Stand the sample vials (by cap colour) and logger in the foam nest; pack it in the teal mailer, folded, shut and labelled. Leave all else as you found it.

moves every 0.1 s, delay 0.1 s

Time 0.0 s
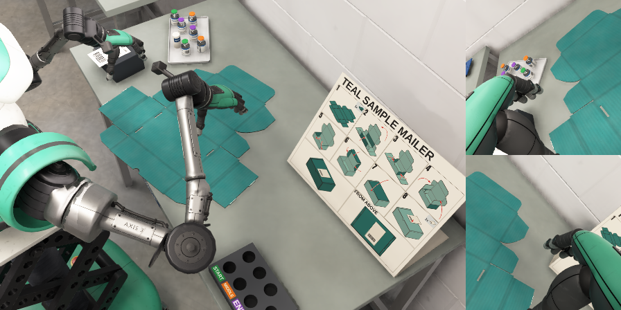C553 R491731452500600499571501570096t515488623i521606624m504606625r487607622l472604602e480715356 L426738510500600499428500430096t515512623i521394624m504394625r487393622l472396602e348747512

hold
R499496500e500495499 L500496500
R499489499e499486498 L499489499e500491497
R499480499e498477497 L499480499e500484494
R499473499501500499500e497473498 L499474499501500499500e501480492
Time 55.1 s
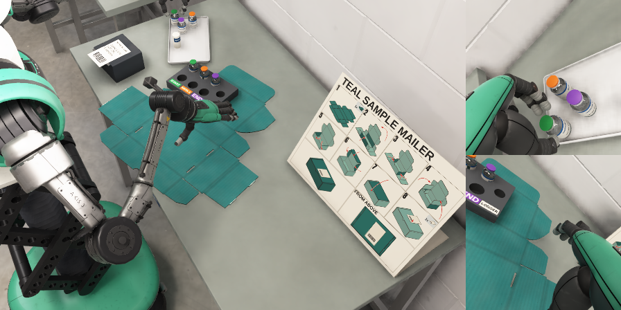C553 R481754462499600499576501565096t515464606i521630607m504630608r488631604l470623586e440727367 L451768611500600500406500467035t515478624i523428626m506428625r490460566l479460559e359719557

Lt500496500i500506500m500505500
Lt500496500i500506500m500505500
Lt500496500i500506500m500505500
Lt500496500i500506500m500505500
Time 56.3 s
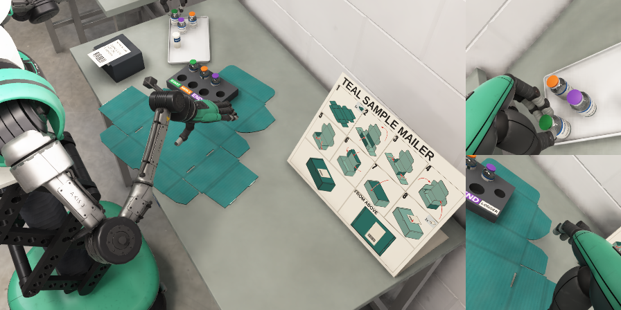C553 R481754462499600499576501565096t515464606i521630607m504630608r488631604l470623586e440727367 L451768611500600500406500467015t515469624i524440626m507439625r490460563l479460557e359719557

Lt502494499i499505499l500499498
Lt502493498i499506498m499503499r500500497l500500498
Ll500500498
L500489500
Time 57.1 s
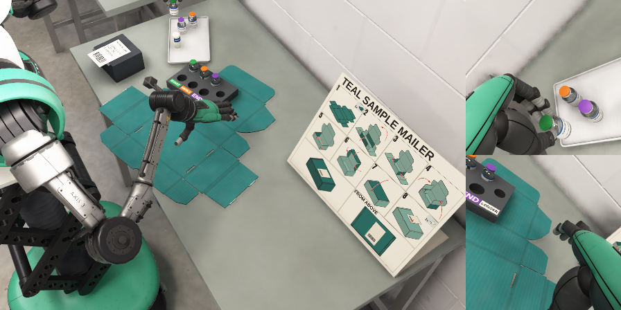C553 R481754462499600499576501565096t515464606i521630607m504630608r488631604l470623586e440727367 L451755611500600500406500467014t515470624i523440625m506441624r490459557l478459552e358717559

L505481467
L506494453500501500500
L508499447t502491498i499506498m500503499r500499499
L508500446499501500500t502490498i499507498
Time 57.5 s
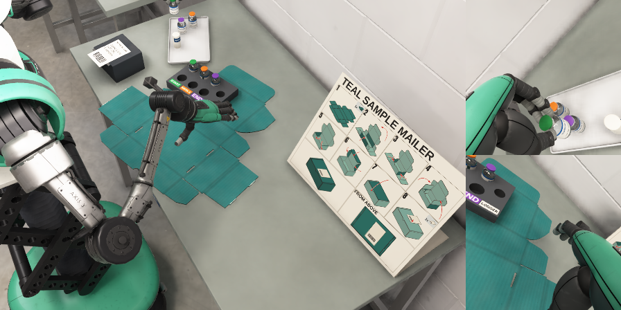C553 R481754462499600499576501565096t515464606i521630607m504630608r488631604l470623586e440727367 L453747597500600501405501467014t515470624i523440625m506441624r490458557l478458551e354718559

L508501445t502489497
L508501446499501500500e498508494
L508500446
L507500446499501501500
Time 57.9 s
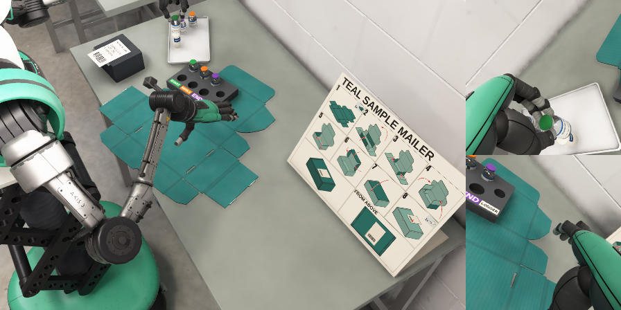C553 R481754462499600499576501565096t515464606i521630607m504630608r488631604l470623586e440727367 L456747574500600501405501468013t515469624i524440626m506441625r490458556l478458551e351723556

L507500446
L508500447500501500500
L508500446
L507503450500501500500
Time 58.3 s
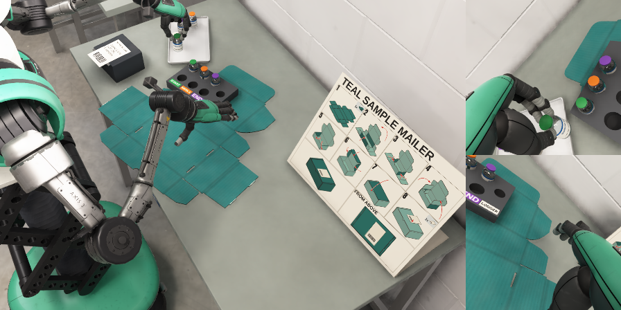C553 R481754462499600499576501565096t515464606i521630607m504630608r488631604l470623586e440727367 L459747551500600501405500469013t515469624i524440626m506441625r490458556l478458551e354727551

L506508458499501500500
L504516472499501500500
L501526487t502492498
L499525497t502494499i499506498m500502499
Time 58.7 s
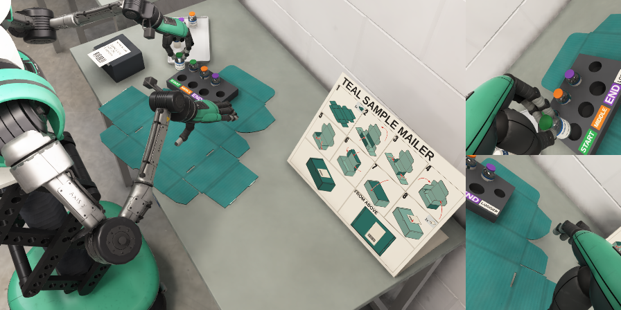C553 R481754462499600499576501565096t515464606i521630607m504630608r488631604l470623586e440727367 L461752535500600500405500470013t515469624i524440626m506441625r490458556l478458551e358731546

L499513501
L500503501t501493498
hold
hold
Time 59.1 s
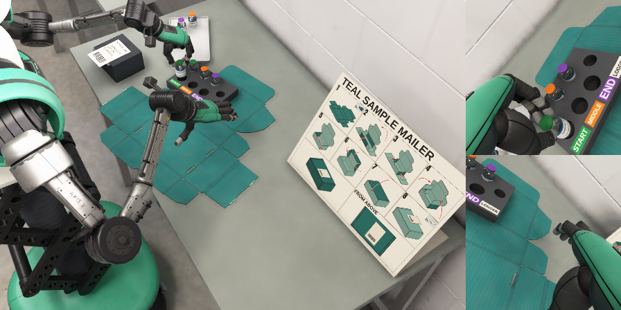C553 R481754462499600499576501565096t515464606i521630607m504630608r488631604l470623586e439727367 L461758535500600500405500470014t515470624i524441626m506441624r490458556l478458551e356733545

L500500500
L501502501
L502504501
L501505501
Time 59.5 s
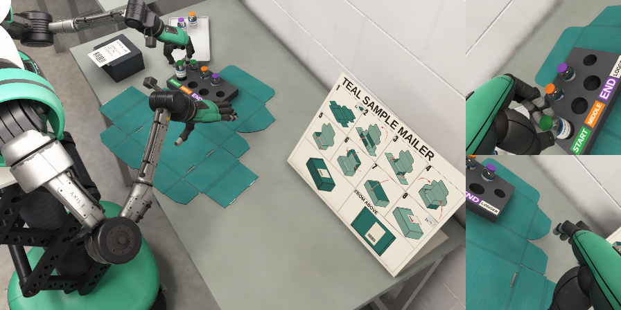C553 R481754462499600499576501565096t515464606i521630607m504630608r488631604l470623586e439727367 L461758535500600500405500470014t515470624i524441626m506441624r490458556l478458551e356733545

L501505501
L500505500
L500505500
L500505500
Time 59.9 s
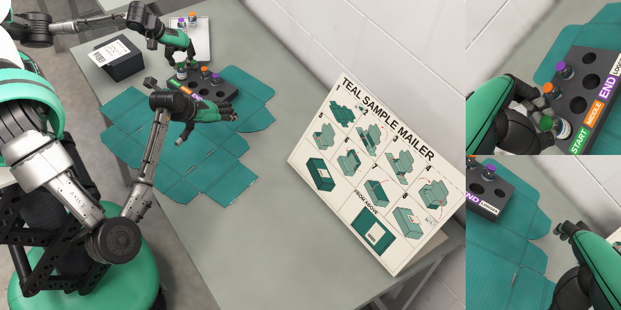C553 R481754462499600499576501565096t515464606i521630607m504630608r488631604l470623586e439727367 L461761535500600500405500470014t515470624i524441626m506441624r490458556l478458551e356734544

L500505500
L500505500
L500505500
L499505500
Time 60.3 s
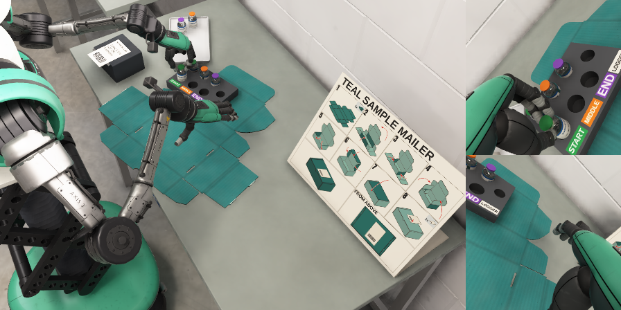C553 R481754462499600499576501565096t515464606i521630607m504630608r488631604l470623586e439727367 L461763535500600500405500470014t515470624i524441626m506441624r490458556l478458551e355734544

L499506500
L500506500
L500505500
L500505500
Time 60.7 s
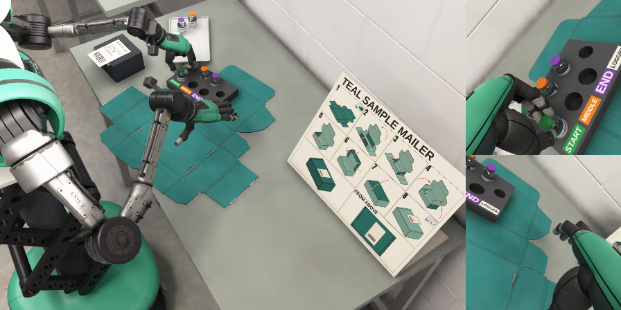C553 R481754462499600499576501565096t515464606i521630607m504630608r488631604l470623586e439727367 L461766535500600500405500470014t515470624i524441626m506441624r490458556l478458551e355735543

L500504500
hold
Lt502491498i499506498
Lt502490498i499507498m501503499
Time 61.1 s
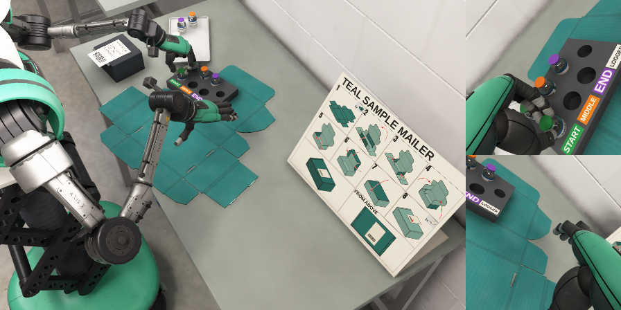C553 R480754462499600499576501565096t515464606i521630607m504630608r488631604l470623586e439727367 L461767535501600500405500470014t515470624i524441625m506441624r490458556l478458551e355735543

Lt502489497
L500500500m500503499
hold
hold
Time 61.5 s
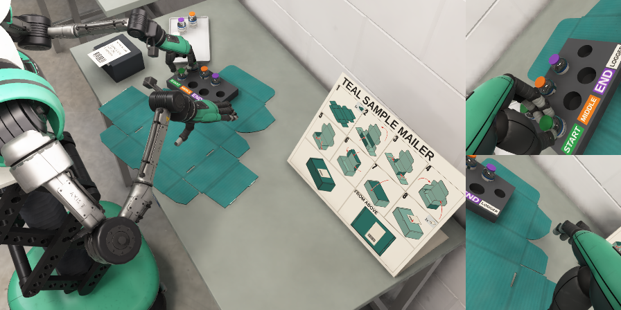C553 R480754462499600499576501565096t515464606i521630607m504630608r488631604l470623586e439727367 L461766535500600500405500470013t515470624i524441626m506441624r490458556l478458551e355735543

hold
L500500500
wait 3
Lt502492498i499505498m500502499
Lt500498500i500502500m500501500
Lt500501500i500499500m500499500
Lt500501500i500499500m500498500
Lt500501500i500498500m500498500
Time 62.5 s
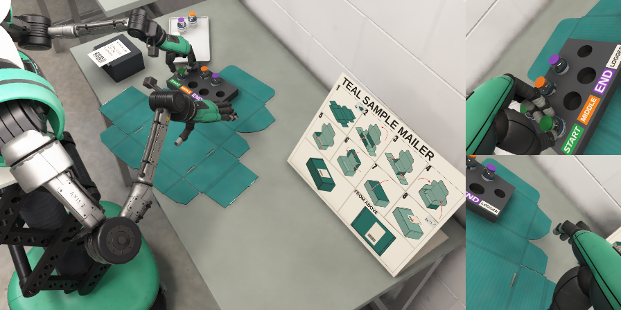C553 R481754462499600499576501565096t515464606i521630607m504630608r488631604l470623586e439727367 L461766535500600500405500470016t515471624i524440626m506440624r490458556l478458551e355735543

Lt500502500i500497500m500497500
Lt500506500i500491500m500493501r500501502l500501501
Lt500508500i500489500m500489501r500501504l501502503
Lt500505500l501502506
Lr500501506l500500504
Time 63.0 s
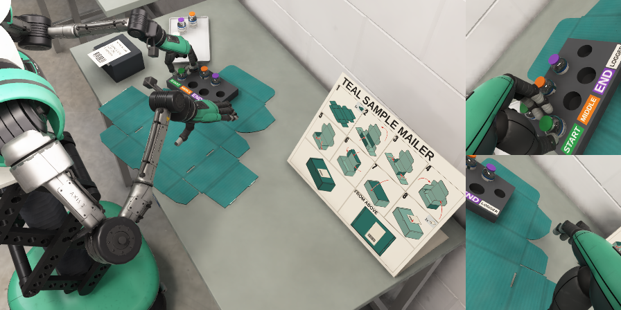C553 R481754462499600499576501565096t515464606i521630607m504630608r488631604l470623586e439727367 L461767535500600500405500470030t515477624i524432626m506433625r490459558l478459552e355735543

Ll500500502
Li499500500r500501505l500500502
Lr500500502
Lr500500502
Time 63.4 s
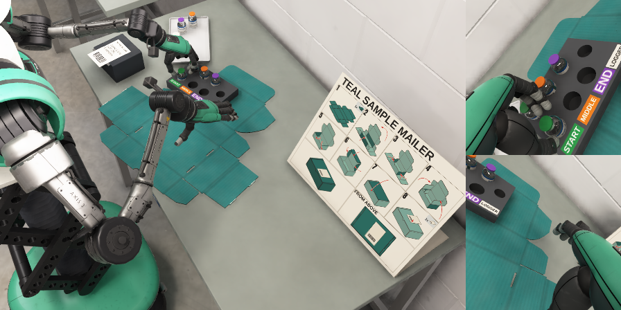C553 R481754462499600499576501565096t515464606i521630607m504630608r488631604l470623586e439727367 L461767535500600500405500470036t515479624i524428626m506428625r490460564l478460557e355735543

Ll500500501
hold
L500496500
L500485501l501501501
L500474504500501500500
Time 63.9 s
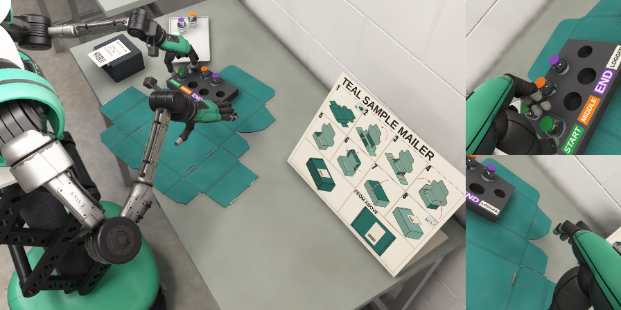C553 R481754462499600499576501565096t515464606i521630607m504630608r488631604l470623586e439727367 L461765535500600500405500470036t515479624i523428626m506428625r490460566l478460559e355735543

L499474515500503500500
L498481528500505501500
L497491541500507501500
L496498550500509500500
